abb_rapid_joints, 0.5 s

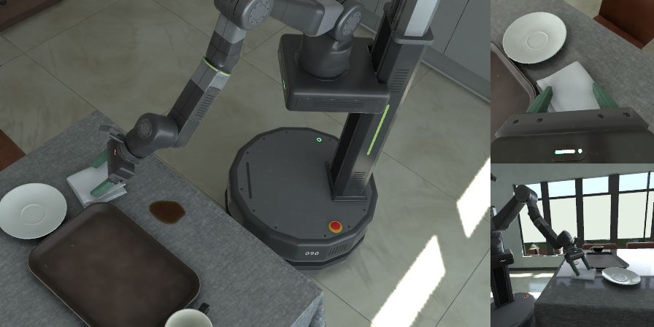R joints -40 68 73 -82 22 -71, 687 400 779, 65 5 -76, 8 -100 0, 79. Torso joints 437. Camera 534 1383 2075, -14 -62 -77, -99 7 12
MoveAbsJ [-39.7,68.3,73.1,-81.7,22.1,-71.0], vmax, fine, tool0;
g_MoveTo 79.0;
Set_torso [436.6];

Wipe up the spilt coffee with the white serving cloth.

MoveAbsJ [-39.4,69.8,72.4,-83.7,21.9,-69.0], vmax, fine, tool0;
g_MoveTo 76.0;
